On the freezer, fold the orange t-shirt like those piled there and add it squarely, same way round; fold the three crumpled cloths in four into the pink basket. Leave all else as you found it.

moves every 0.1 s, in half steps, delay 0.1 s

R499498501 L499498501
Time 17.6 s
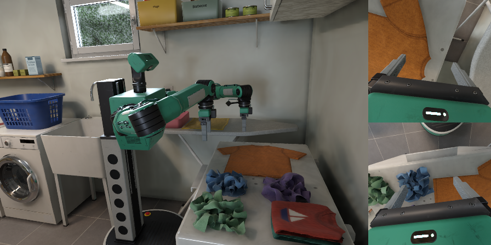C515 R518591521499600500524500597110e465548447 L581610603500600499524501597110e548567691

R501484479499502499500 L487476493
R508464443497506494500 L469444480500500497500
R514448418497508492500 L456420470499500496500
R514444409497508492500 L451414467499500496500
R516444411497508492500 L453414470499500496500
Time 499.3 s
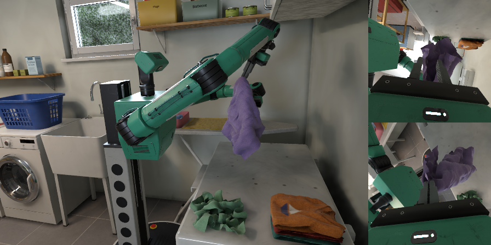C515 R563528533463588529569547445002e518519464 L574579574447542426581500442033e545566687

hold
hold
hold
hold
hold
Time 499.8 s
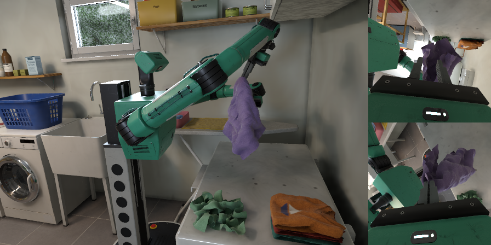C515 R563528533463588529569547445002e518519464 L574579574447542426581500442033e545566687

hold
hold
hold
hold
hold
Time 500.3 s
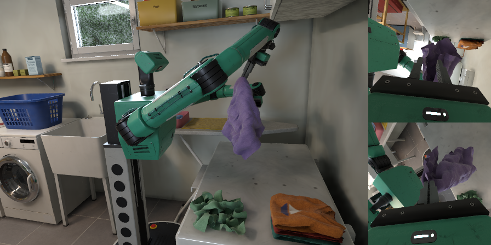C515 R563528533463588529569547445002e518519464 L574579574447542426581500442033e545566687

hold
hold
hold
hold
hold
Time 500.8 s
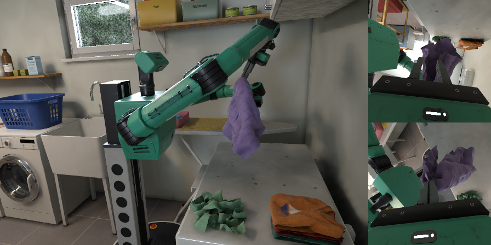C515 R563528533463588529569547445002e518519464 L574579574447542426581500442033e545566687

hold
hold
hold
hold
hold
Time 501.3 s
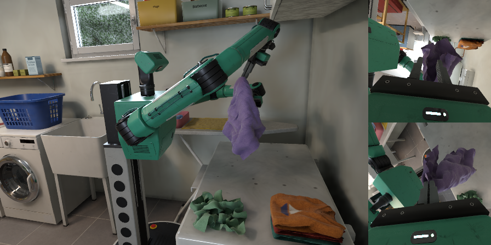C515 R563528533463588529569547445002e518519464 L574579574447542426581500442033e545566687

hold
hold
hold
hold
hold
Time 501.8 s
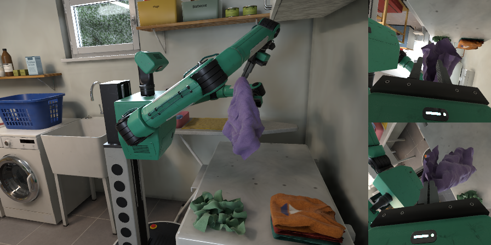C515 R563528533463588529569547445002e518519464 L574579574447542426581500442033e545566687

hold
hold
hold
hold
hold
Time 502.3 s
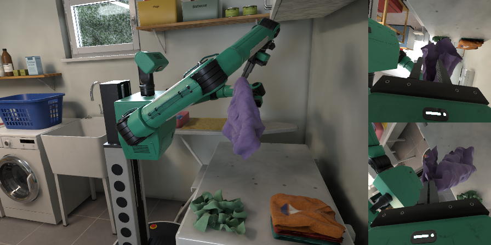C515 R563528533463588529569547445002e518519464 L574579574447542426581500442033e545566687

hold
hold
hold
hold
hold
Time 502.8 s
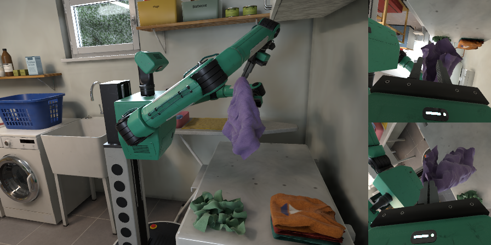C515 R563528533463588529569547445002e518519464 L574579574447542426581500442033e545566687

hold
hold
hold
hold
L484504482499502501500e508516492
L472510463496504501500e518526479
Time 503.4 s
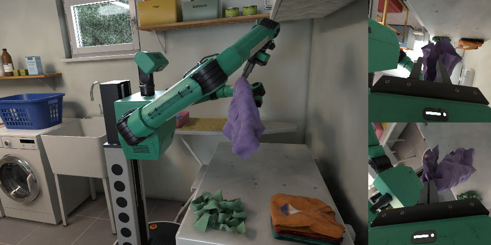C515 R563528533463588529569547445002e518519464 L574579574447542426581500442033e545566687

Re504508507 L466514452496506501500e521536476
Re507506504 L467512453497506503500e521540473
L467512453497504503500e520538475
Re500498500 L467514456497504503500e518540473
L472512463
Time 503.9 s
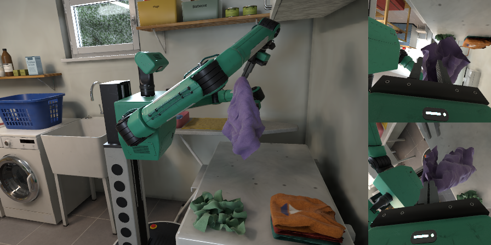C515 R563528533463588529569547445002e518520464 L567582563443539427579500438033e549574682

L476508470
L477510475
L479510476
L480510477
L480510477
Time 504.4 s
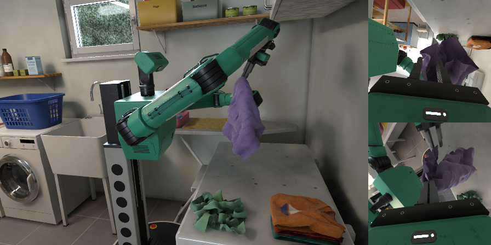C515 R563528533463588529569547445002e518519464 L561586556442538428578500438033e551579678

L486504486
hold
hold
L499498499500500500489
hold
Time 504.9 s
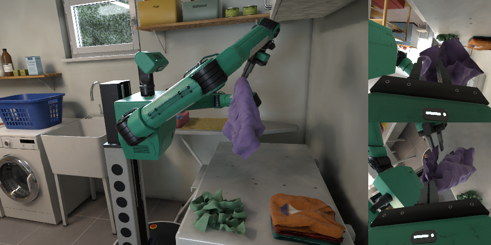C515 R563528533463588529569547445002e517519464 L559587553442538428578500438033e552579677

hold
hold
L497498500500500500489
hold
L497498500500500500489
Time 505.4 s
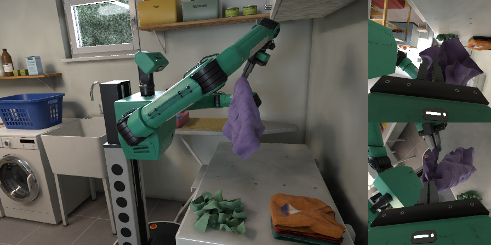C515 R563528533463588529569547445002e517519464 L559587553442538428578500438011e552580677

hold
hold
hold
hold
hold
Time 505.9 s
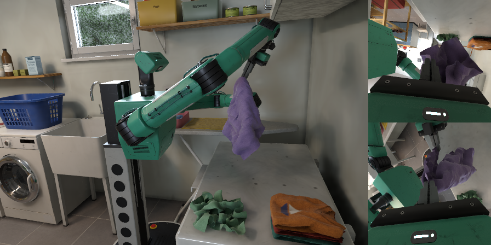C515 R563528533463588529569547445002e517519464 L559587553442537428578500438002e552580677

hold
R504500490497506497500 L486494492506492506500
R513500482493514496500 L477488486511484511500
R514500477492516497500 L472486483514480514500
R514500477492516497500 L472486483514480514500e496474510
R517502477490516496500 L473486484514480517500
